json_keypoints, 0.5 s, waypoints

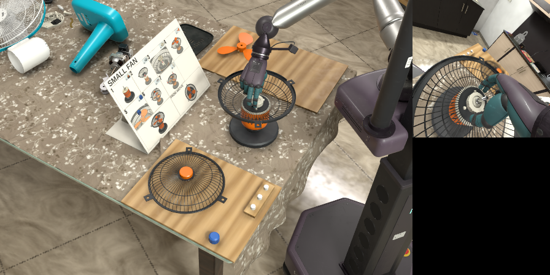R 335 338 166, 0 0 -100, -73 68 0, 64, tips 15 6 124, 24 85 125, 7 84 125, -10 41 63, -22 40 57. Base. Camera -838 946 1391, 64 -23 -74, -35 -94 -1
{"arm": {"points": [335.0, 337.8, 285.8, 365.4, 309.4, 165.7, 304.0, 366.1, 165.9], "thumb": [15.0, 6.1, 124.2], "index": [23.7, 85.1, 125.1], "middle": [6.6, 84.2, 125.4], "ring": [-10.1, 41.4, 63.0], "little": [-21.6, 39.9, 57.3]}, "base": [0.0, 0.0, 0.000]}

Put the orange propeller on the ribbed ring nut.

{"arm": {"points": [334.8, 337.1, 353.6, 364.4, 309.8, 233.4, 304.5, 365.1, 233.8], "thumb": [15.0, 8.1, 124.2], "index": [23.7, 84.6, 125.2], "middle": [6.7, 84.5, 125.5], "ring": [-10.1, 40.2, 65.2], "little": [-20.7, 38.8, 59.7]}, "base": [0.2, 0.1, 0.000]}
